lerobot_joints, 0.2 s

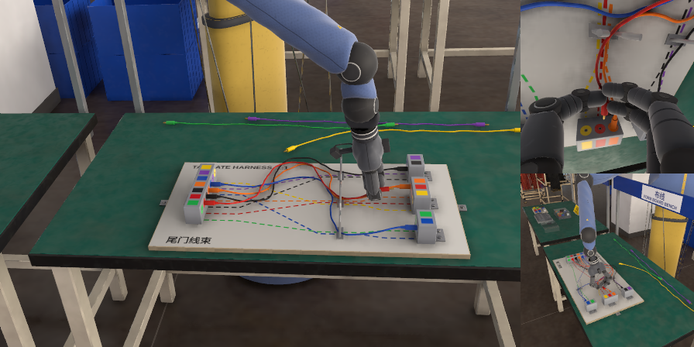R joints 74 42 -108 69 -54 13 -16, 835 -358 49, -3 27 -96, -71 67 21, 0, tips 0 -12 160, 15 2 159, -15 11 161. Torso joints 941. Base. Camera 1667 -1316 882, -68 51 -52, 62 78 -6
{"j1.pos": 74.5, "j2.pos": 41.7, "j3.pos": -107.5, "j4.pos": 69.3, "j5.pos": -53.9, "j6.pos": 12.7, "j7.pos": -15.8, "grip.pos": 0, "thumb_x.pos": 0.0, "thumb_y.pos": -12.0, "thumb_z.pos": 160.3, "index_x.pos": 15.2, "index_y.pos": 1.9, "index_z.pos": 158.6, "middle_x.pos": -15.2, "middle_y.pos": 10.7, "middle_z.pos": 161.5, "t1.pos": 941.4, "forward.pos": 0.0, "left.pos": 0.0, "turn_left.pos": 0.0}

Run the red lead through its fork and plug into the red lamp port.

{"j1.pos": 74.4, "j2.pos": 34.6, "j3.pos": -108.5, "j4.pos": 56.5, "j5.pos": -61.7, "j6.pos": 22.4, "j7.pos": -20.9, "grip.pos": 0, "thumb_x.pos": 0.0, "thumb_y.pos": 6.1, "thumb_z.pos": 146.7, "index_x.pos": 15.2, "index_y.pos": -8.3, "index_z.pos": 151.8, "middle_x.pos": -15.2, "middle_y.pos": -7.2, "middle_z.pos": 151.0, "t1.pos": 941.1, "forward.pos": 0.0, "left.pos": 0.0, "turn_left.pos": 0.0}
